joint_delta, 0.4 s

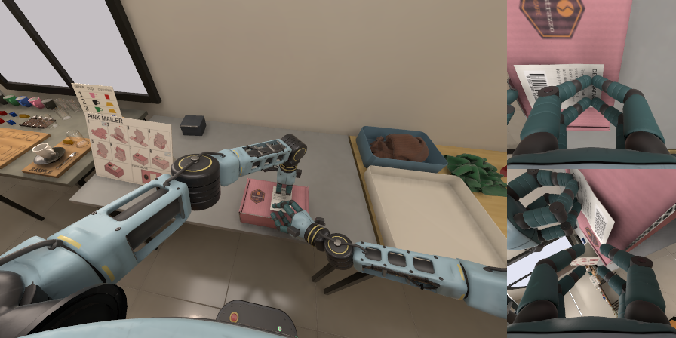R joints 54 51 -103 116 -41 -26 -57, 436 -16 929, 60 71 -37, -52 0 -85, 19, tips 19 -16 131, 19 19 131, -19 16 131, -19 -16 131. L joints 72 -8 -91 37 78 -77 -133, 548 -27 897, 0 0 -100, 100 0 0, 0, tips 19 8 128, 19 -7 128, -19 -8 128, -19 7 128. Torso joints 784. Base. Camera 127 13 1481, 65 12 -75, 19 -98 0

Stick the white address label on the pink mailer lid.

R499503496510504493495498t500500500i500498500m500500501r500500500 L492489499474501507487509t500506503i500496502m500495502r500505503 B500500500
